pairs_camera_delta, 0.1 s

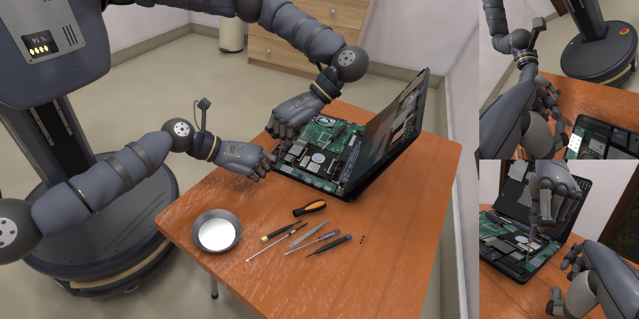R 52 24 654, 44 47 76, 88 -5 -47, 17, tips 17 24 106, 17 69 107, 7 43 74, -10 40 66, -21 39 60. L 106 -51 658, -9 73 68, 96 -13 26, 1, tips 17 -34 106, 19 -55 108, 7 -45 62, -10 -43 56, -22 -42 51. Camera 1003, 3 -74 -68

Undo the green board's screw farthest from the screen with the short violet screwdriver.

R: position x=+0 y=+0 z=+0 grip=+1 index index_x=+0 index_y=+0 index_z=+0 middle middle_x=+0 middle_y=+0 middle_z=+0 ring ring_x=+0 ring_y=+0 ring_z=+0 little little_x=+0 little_y=+0 little_z=+0 | L: position x=+0 y=+1 z=+0 rotation rx=+0.3 ry=+0.1 rz=-0.2 grip=-1 thumb thumb_x=+1 thumb_y=-16 thumb_z=-9 index index_x=+4 index_y=+17 index_z=-12 middle middle_x=+0 middle_y=+1 middle_z=+1 ring ring_x=+0 ring_y=+1 ring_z=+0 little little_x=+0 little_y=+0 little_z=+0
